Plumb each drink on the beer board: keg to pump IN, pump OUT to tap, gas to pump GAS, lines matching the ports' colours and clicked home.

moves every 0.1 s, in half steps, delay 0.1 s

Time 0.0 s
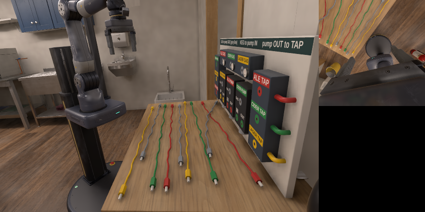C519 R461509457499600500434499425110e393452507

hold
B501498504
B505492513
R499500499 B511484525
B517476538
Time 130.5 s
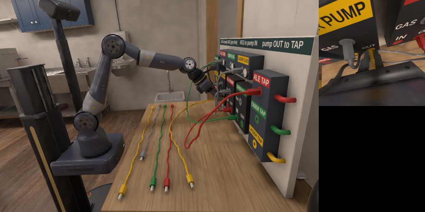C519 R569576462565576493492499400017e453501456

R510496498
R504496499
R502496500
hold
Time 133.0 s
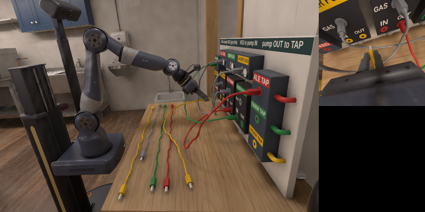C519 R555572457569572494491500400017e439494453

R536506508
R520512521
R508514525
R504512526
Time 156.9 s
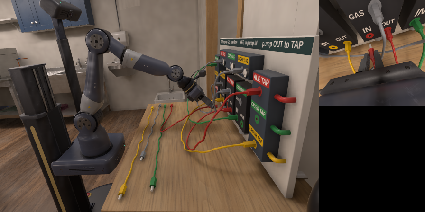C519 R556577445570571493491499400017e441495450

R528490487
R527496491
R526498496
R526498496
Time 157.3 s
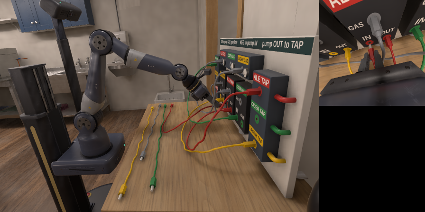C519 R563576443570571494491500400017e445497449

R526498496
R530498495
R530498495
R538498496
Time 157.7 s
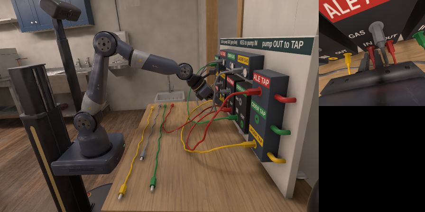C519 R567576443569572494491500400017e449499449

hold
R530498497
hold
hold
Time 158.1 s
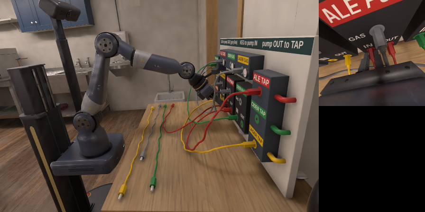C519 R567576443568573494491500400017e450499449

hold
R520498497
R512498498
R502498498
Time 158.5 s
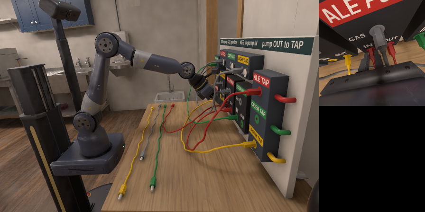C519 R567576443568573494491500400017e449499449

R496498499
R494498499
hold
hold
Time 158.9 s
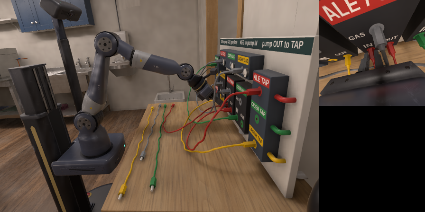C519 R567576443570571494491500400017e448498449

R498498498 B500500500
hold
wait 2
R498498498500500500510
R498498498500500500509
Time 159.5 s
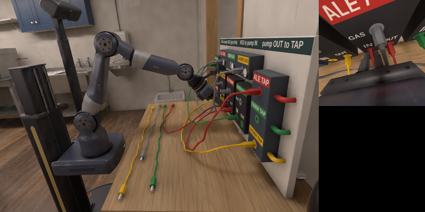C519 R567576443570571494491500400017e448498449

hold
hold
R490496502
R472488503
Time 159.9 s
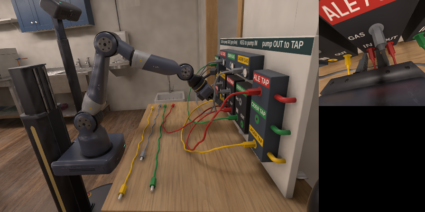C519 R566576443570571494491500400026e448498449

R452474502500496500505
R436454505500488500500
R428438506500482500500
R428428508500478500500
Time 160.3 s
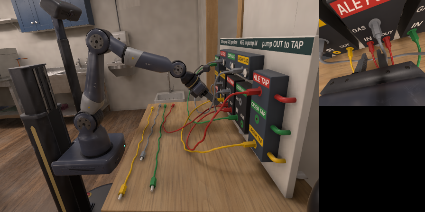C519 R555569444571571498497500400031e434493449

R428424508500474500500
R428424508500472500500
R429428512500472500500
R425432523500468500500
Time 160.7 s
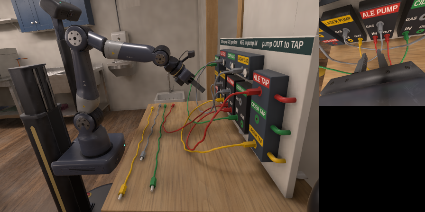C519 R538551446570570513519500402031e415489449

R427446539500466500500
R432468556500464502500
R443494572500466502500
R457518584500468500500
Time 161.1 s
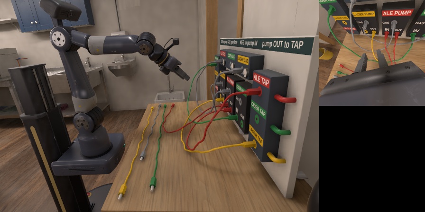C519 R524543455565571529541500409031e402489451

R467534591500468500500
R473544592500470502500
R475546591500472502500
R476546589500474500500
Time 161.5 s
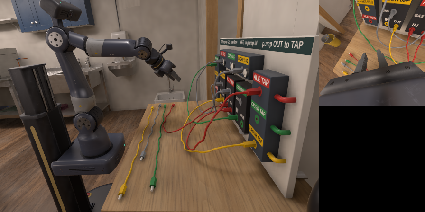C519 R517551475556571542560500420031e402489450

R474548589500474500500
R476548589502472500500
R478550589502472500500
R482556584500472500500
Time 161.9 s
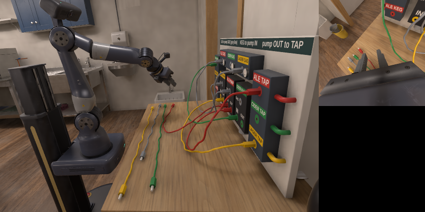C519 R512561495547571553575500434031e408489450

R485564580500472500500
R492576570500470500500
R499582557502470500500
R505586544502472500500
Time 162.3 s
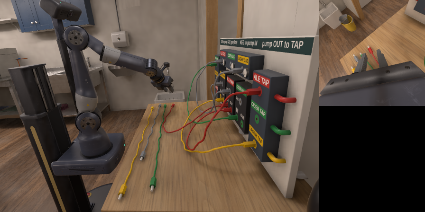C519 R510579513532571563589499454031e423490455

R508578533500476500500
R507558519500482500500
R505538507500490500500
R504516501500496500500
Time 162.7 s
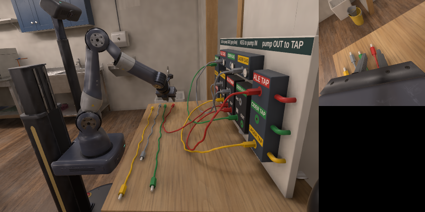C519 R511593519523571566594500467031e437494460

hold
hold
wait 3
R499498496
hold
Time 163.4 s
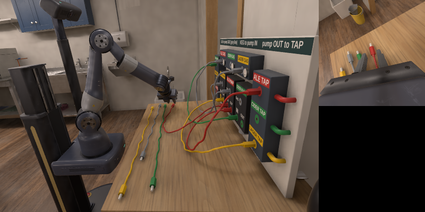C519 R511593519523571567595500468031e438494460

hold
hold
R502514510502496500500
R505530519502492500500
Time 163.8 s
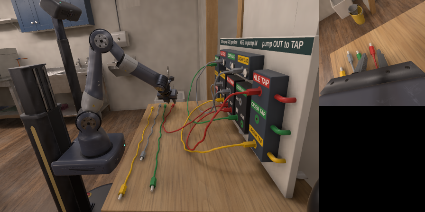C519 R512595520522571568595500470031e439495460

R508536521
R505530517
R502518510
hold
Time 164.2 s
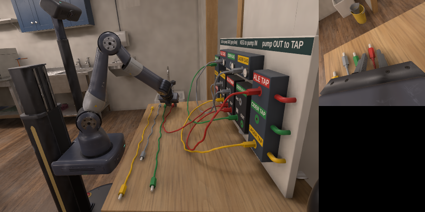C519 R513601523520571568596500471031e445498464

hold
R500498498500500500469
hold
hold
hold
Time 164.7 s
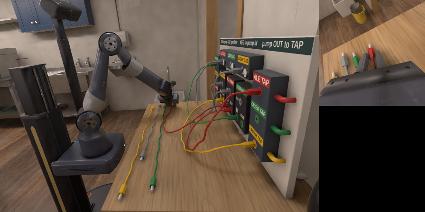C519 R513601523520571568596500471017e445498464

hold
hold
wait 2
R498478498
R498456498500502500500
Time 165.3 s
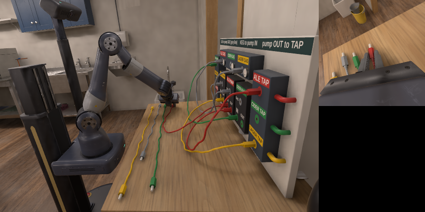C519 R513599523520571568596500471017e444497463

R498432498500512500500
R500416498500522500500
R500406498500530500500
R500406498500534500500
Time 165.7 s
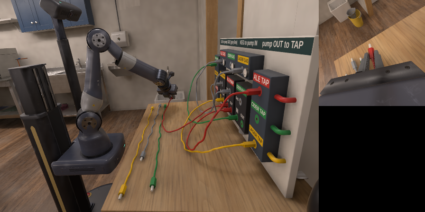C519 R513579523533571563589500454017e430492459

R499408496502536500500
R499416494502534500500
R500440490500536502500
R502476486500536502500
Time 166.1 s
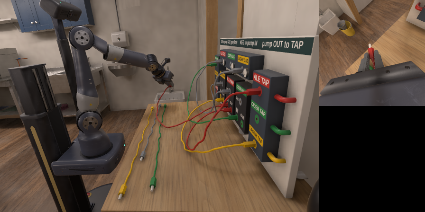C519 R513565522546571554576500435017e417489455

R503518479500536500500
R506552473500536500500
R517562471500536500500
R532556472500536500500
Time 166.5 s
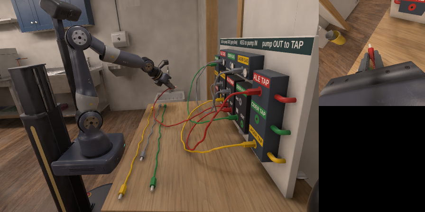C519 R515573517559570539556500417017e417489456

R555540475500536502500
R573522478500536500500
R585510478500536500500
R592504480502536500500
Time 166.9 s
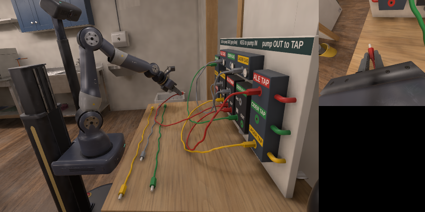C519 R530579513567571522532500405017e429492463

R596500480500538500500
R596500480500538500500
R592500480500534500500
R584500482500532498500
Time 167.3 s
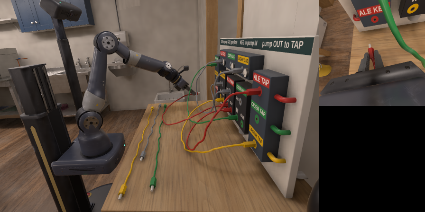C519 R553580508570571502502500400017e444499470

R563498487500526498500
R543498491502516500500
R519496495502508500500
R504498497
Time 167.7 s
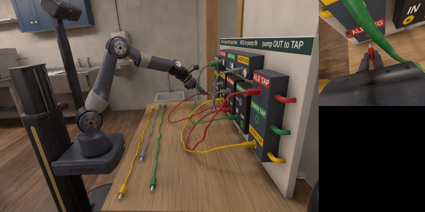C519 R561580507571571494491501400017e451503474

hold
hold
hold
R511492490498500500500
R524490484
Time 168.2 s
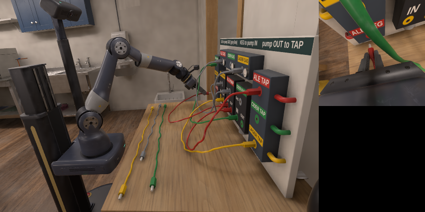C519 R562579506571570494491500400017e452504474

R528494487
R527496493
R526496496
R526496496
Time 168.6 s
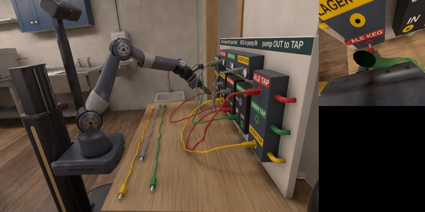C519 R569579505571571493491500400017e456506474

R526498496
R528498495
R532498495
R538498496
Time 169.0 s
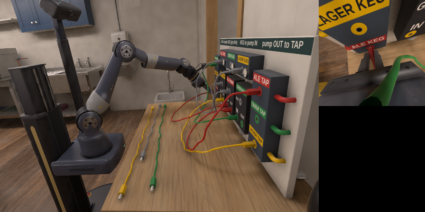C519 R572579504569572493491499400017e459509474

R532496497
hold
hold
R522496498
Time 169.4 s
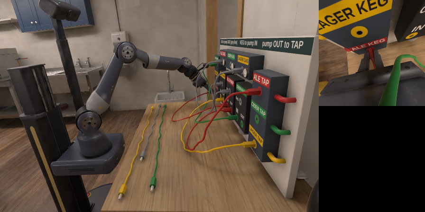C519 R572579504568573493491499400017e460509474

R512496498
R502496498
R494496499
R494496499
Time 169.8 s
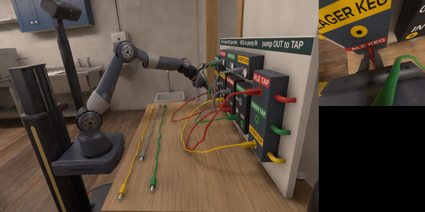C519 R572579504570571494491500400017e459508474

hold
hold
R498496498 B500500500
hold
hold
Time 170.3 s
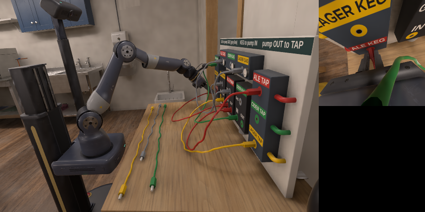C519 R572579504570571493491500400017e459508474

hold
R498498498500500500510
R498498498500500500509
hold
hold
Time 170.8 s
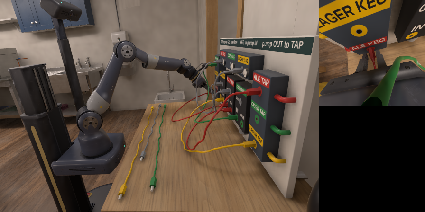C519 R572579504570571493491500400026e459508474

R489494498
R470488501
R446484505500494500505
R420484507500484500500
